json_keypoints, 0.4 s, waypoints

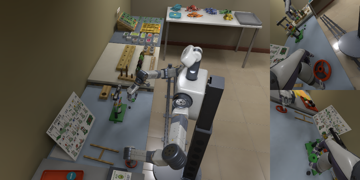R 475 -56 927, 1 0 -100, 57 82 0, 25, tips 15 22 125, 23 62 125, 6 61 125, -10 42 57, -22 41 51. L 317 398 815, 0 0 -100, -36 93 0, 69, tips 15 11 123, 15 -104 124, 6 -44 74, -10 -40 66, -22 -39 59. Base. Camera 26 1223 2088, 25 -75 -62, -94 -33 2
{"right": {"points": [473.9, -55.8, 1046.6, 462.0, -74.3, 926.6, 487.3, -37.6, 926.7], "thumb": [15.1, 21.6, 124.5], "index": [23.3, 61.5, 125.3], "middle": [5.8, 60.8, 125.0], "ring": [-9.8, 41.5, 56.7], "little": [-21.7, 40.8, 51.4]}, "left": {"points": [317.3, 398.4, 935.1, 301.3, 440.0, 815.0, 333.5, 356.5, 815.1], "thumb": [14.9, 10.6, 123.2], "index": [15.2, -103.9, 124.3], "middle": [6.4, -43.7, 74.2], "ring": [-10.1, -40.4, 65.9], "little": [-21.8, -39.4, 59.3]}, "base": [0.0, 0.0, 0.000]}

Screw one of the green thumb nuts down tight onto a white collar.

{"right": {"points": [518.2, -14.3, 1117.8, 513.3, -29.4, 997.9, 522.6, -0.9, 997.7], "thumb": [16.7, 40.0, 120.6], "index": [22.6, 52.9, 123.0], "middle": [6.3, 52.5, 121.8], "ring": [-10.8, 42.5, 55.7], "little": [-21.4, 41.0, 51.2]}, "left": {"points": [317.2, 398.5, 935.0, 301.3, 439.9, 814.8, 333.4, 356.5, 815.1], "thumb": [14.8, 10.0, 123.5], "index": [15.7, -104.0, 124.5], "middle": [6.4, -43.7, 74.1], "ring": [-10.1, -40.3, 65.6], "little": [-21.4, -39.2, 59.0]}}
